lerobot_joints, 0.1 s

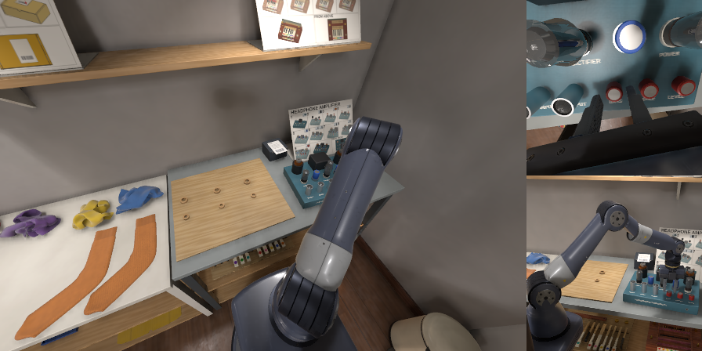R joints 52 54 61 0 65 -59, 412 -448 944, 0 0 -100, 13 -99 0, 37. Torso joints 540. Base. Camera 16 121 1567, 65 -26 -72, -37 -93 0
{"j1.pos": 51.9, "j2.pos": 53.6, "j3.pos": 61.0, "j4.pos": 0.0, "j5.pos": 65.4, "j6.pos": -59.1, "grip.pos": 33, "t1.pos": 539.6, "forward.pos": 0.0, "left.pos": 0.0, "turn_left.pos": 0.0}

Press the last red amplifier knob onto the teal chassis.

{"j1.pos": 52.1, "j2.pos": 50.5, "j3.pos": 59.4, "j4.pos": 0.0, "j5.pos": 70.1, "j6.pos": -59.3, "grip.pos": 54, "t1.pos": 539.6, "forward.pos": -0.1, "left.pos": 0.0, "turn_left.pos": 0.0}
